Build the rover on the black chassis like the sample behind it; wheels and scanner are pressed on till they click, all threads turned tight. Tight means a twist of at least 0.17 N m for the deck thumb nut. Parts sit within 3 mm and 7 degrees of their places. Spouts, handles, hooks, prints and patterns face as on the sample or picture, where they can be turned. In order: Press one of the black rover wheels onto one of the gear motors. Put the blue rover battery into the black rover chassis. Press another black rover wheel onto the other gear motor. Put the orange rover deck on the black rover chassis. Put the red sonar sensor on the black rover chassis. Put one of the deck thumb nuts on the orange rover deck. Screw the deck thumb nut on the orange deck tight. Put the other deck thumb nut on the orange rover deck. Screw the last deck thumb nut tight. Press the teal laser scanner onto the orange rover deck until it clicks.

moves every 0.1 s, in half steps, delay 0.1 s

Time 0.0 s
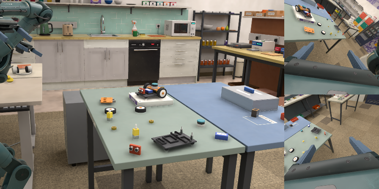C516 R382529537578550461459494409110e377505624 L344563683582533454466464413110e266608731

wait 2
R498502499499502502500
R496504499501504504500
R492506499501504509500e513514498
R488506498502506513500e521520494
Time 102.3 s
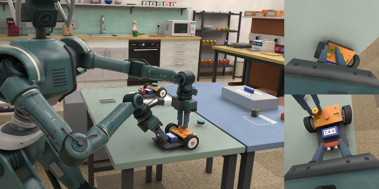C516 R523625532555578530547500412045e451603457 L546622557501600500543500410024e494569611

L500502500502616501500
L500502500502616501500
L500502500500616500500
L500502500500618500500
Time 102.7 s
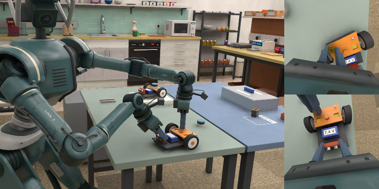C516 R523625532555578530547500412045e451603457 L546622557500600500460500409024e494567611

L500502500500618500500
L500502500500616500500
L499502502500616500500
L499502502500614500500
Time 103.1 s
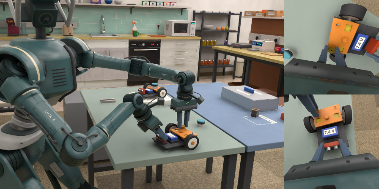C516 R523625532555578530547500412045e451603457 L546622556500600500404500472024e494566611

L499502502500616500500
L500502500500618500500
L500502500501616498500
L500502500501616498500
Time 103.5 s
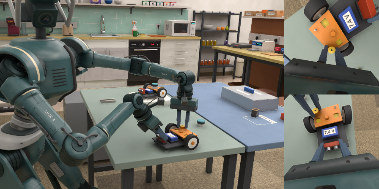C516 R523625532555578530547500412045e451603457 L546622556500600500417500555024e495565611

L500502500502614501500
L500502500502616501500
L500502500500618500500
L500502500500612500500
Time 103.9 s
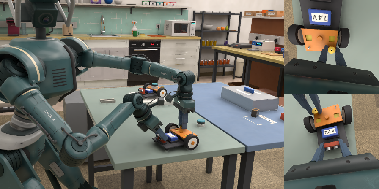C516 R523625532555578530547500412045e451603457 L546622557501600500488500599024e495564611

L500502500500602500500
L500502500500584500510
L500502500500550500508
hold
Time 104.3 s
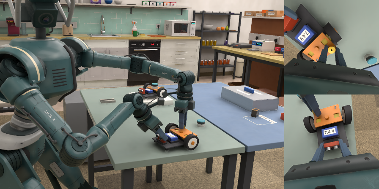C516 R523625532555578530547500412045e451603457 L546622557500600500553500585029e495563611

hold
hold
hold
L500496500500466500500
L500492500500430500500
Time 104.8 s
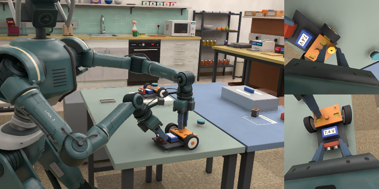C516 R523625532555578530547500412045e451603457 L546623557500600500553500585032e495563611

L500494500500406500500
L500496500500392500500
L500500500500386500500
L500500500500384500500
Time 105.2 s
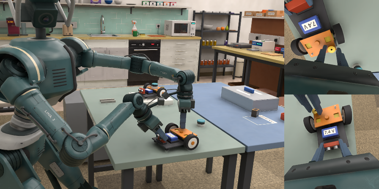C516 R523625532555578530547500412045e451603457 L546621557500600500483500599032e495564611

L500500500500384500500
L500500500500384500500
L498502499498384499500
L500500500498384499500
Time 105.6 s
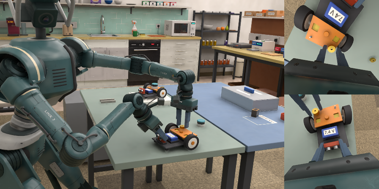C516 R523625532555578530547500412045e451603457 L546621557500600500414500552032e495565611

L502500501500384500500
L501502498500386500500
L500500500500384500500
L499498502500384500500
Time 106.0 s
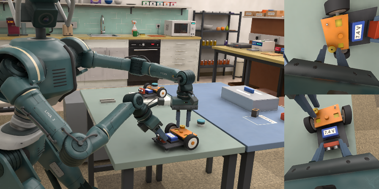C516 R523625532555578530547500412045e451603457 L546622556500600500405500469032e494566611

L500500500500384500500
L500500500500382500500
L500500500500384500500
L500500500500384500500
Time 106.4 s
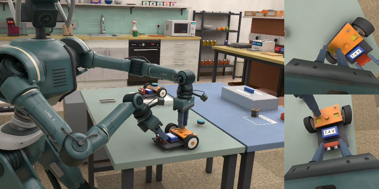C516 R523625532555578530547500412045e451603457 L546621557500600500463500407032e494567611

L500500500500384500500
L500500500501384498500
L500500500500384500500
L501500498498384499500
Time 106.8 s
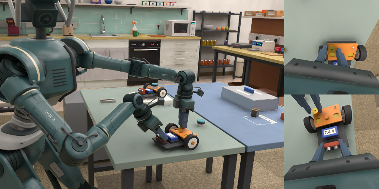C516 R523625532555578530547500412045e451603457 L546621557500600500546500411032e494569610

L500500500500384500500
L500502500500386500500
L500506500500398500500
L500508500500416500489
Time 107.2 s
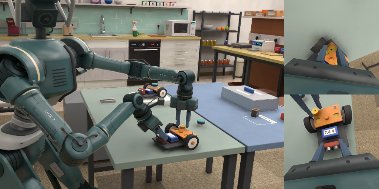C516 R523625532555578530547500412045e451603457 L546622557500600500597500476032e494571610

L500506500500450500500
hold
hold
L500500500500506500500
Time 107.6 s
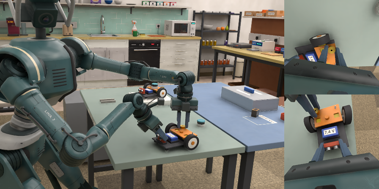C516 R523625532555578530547500412045e451603457 L546623557500600500600500506023e493572610

L500500500500534500497
L500500500500566500497
L500500500500594500500
L500500500500608500500
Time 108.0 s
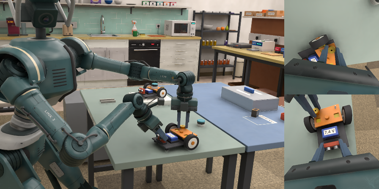C516 R523625532555578530547500412045e451603457 L546623557500600500596500473023e494571610

L500500500500616500500
L498500499500616500500
L498500499500616500500
L500502500500616500500
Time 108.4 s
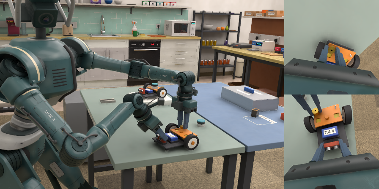C516 R523626532555578530547500412045e451603457 L546623557500600500543500410023e494569611

L500502500500616500500
L500502500500616500500
L500502500500616500500
L500502500501616498500
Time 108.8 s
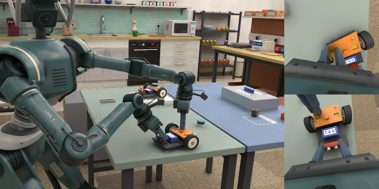C516 R523625532555578530547500412045e451603457 L546623556500600500459500409023e494567611

L500502500501616498500
L499502502502616501500
L499502502502616501500
L499502502500616500500
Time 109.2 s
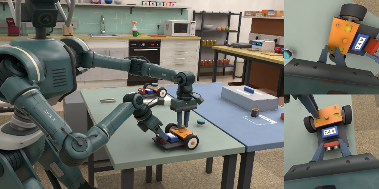C516 R523625532555578530547500412045e451603457 L546623556500600500404500472023e494566611

L499502502500616500500
L502502501500616500500
L502502501500616500500
L502502501500616500500
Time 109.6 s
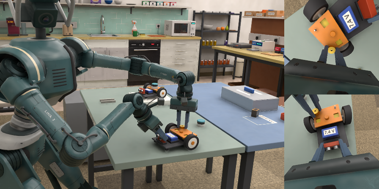C516 R522625532555578530547500412045e451603457 L546623557500600500417500555023e495565611

L500502500500614500500
L500502500501616498500
L500502500501616498500
L500502500500616500500
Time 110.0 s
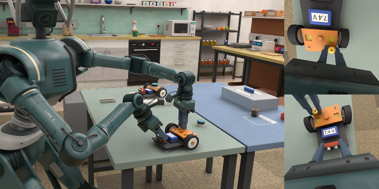C516 R523625532555578530547500412045e451603457 L546623557501600500487500599023e495564611

L500502500502602501500
L500502500502582501508
L500502500500548500500
L500502500500518500500
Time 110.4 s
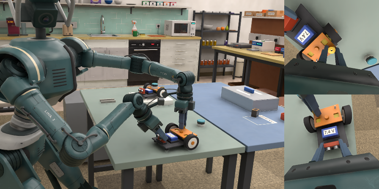C516 R523625532555578530547500412045e451603457 L546623557500600500553500585023e495563611

hold
L500502500500500500500
hold
L501498498
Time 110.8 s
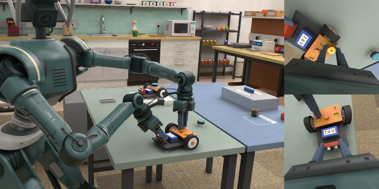C516 R523626532555578530547500412045e451603457 L546623557500600500556500583031e495563611

hold
hold
hold
L500496500500466500500
L500492500500430500500
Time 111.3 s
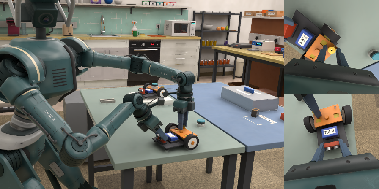C516 R523625532555578530547500412045e451603457 L546623557500600500554500584031e495563611

L500494500500406500500
L500496500500392500500
L500500500500386500500
L500500500500382500500
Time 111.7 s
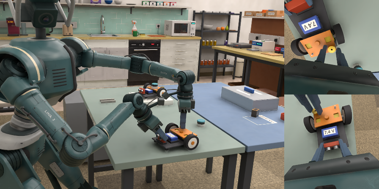C516 R523625532555578530547500412045e451603457 L546621556500600500484500599031e495563611

L500500500500384500500
L500500500500384500500
L500502500500382500500
L500500500500384500500
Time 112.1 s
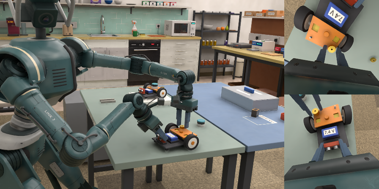C516 R523625532555578530547500412045e451603457 L546622557500600500414500552031e495565611

L500500500498384499500
L500500500501384498500
L499500502500384500500
L500500500500384500500
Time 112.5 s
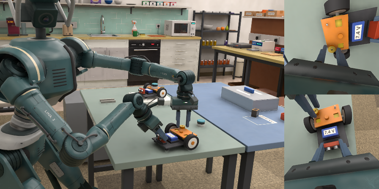C516 R523625532555578530547500412045e451603457 L546622557500600500405500469031e494566611

L500500500500382500500
L500500500500384500500
L500500500500386500500
L500500500500384500500
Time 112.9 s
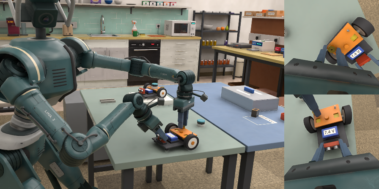C516 R523625532555578530547500412045e451603457 L546622557500600500463500407031e494567611

L500500500500384500500
L500500500500384500500
L500500500500386500500
L500500500500384500500
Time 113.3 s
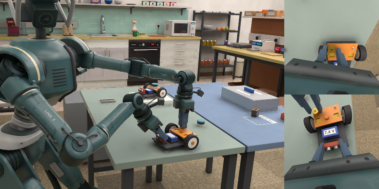C516 R523625532555578530547500412045e451603457 L546622557500600500546500411031e494569611

L501500498500382500500
L501504498500386500500
L500506500500400500500
L500508500500416500490
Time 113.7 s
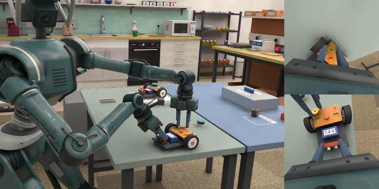C516 R523625532555578530547500412045e451603457 L546622557500600500597500476031e494571610

L500504500500450500500
hold
L500500500500498500495
L500500500500506500500
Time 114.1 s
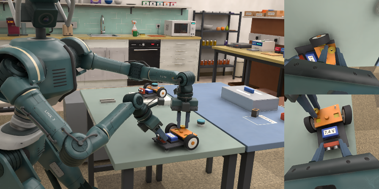C516 R523625532555578530547500412045e451603457 L546623557500600500600500506024e493572610

L500500500500532500500
L500500500500564500500
L500500500500588500500
L500500500500602500500
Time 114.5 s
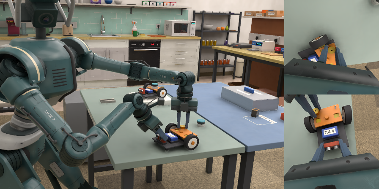C516 R523625532555578530547500412045e451603457 L546623557500600500597500474024e494571610

L500500500500610500500
L500500500500610500500
L500500500500610500500
L500500500500610500500
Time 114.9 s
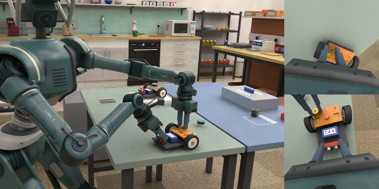C516 R523625532555578530547500412045e451603457 L546623557500600500548500412024e494569610

L500500500500610500500
L500500500500610500500
L500500500500610500500
L499500502500612500500
